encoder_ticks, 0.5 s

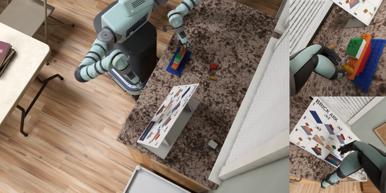R joints 108 90 -43 102 139 -127 86, 476 -315 292, 0 0 -100, 100 0 0, 81, tips 13 -10 103, 18 89 104, 3 90 105. L joints 125 71 -81 135 108 -95 117, 438 102 118, 3 0 -100, -99 12 -3, 24, tips 12 -22 104, 18 -60 105, 3 -58 105. Torso joints 164. Base. Camera 1010 -648 1870, -27 19 -95, 69 73 -5
3276,3074,1561,3214,3628,605,3022,81,13,-10,103,18,89,104,3,90,105,3466,2851,1127,3582,3274,970,3376,24,12,-22,104,18,-60,105,3,-58,105,164,0,0,2048

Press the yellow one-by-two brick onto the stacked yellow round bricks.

3279,3073,1560,3212,3630,603,3023,81,13,-10,103,18,89,104,3,90,105,3359,2868,1188,3435,3237,1121,2996,34,13,-17,104,18,-62,105,3,-63,105,163,0,0,2048
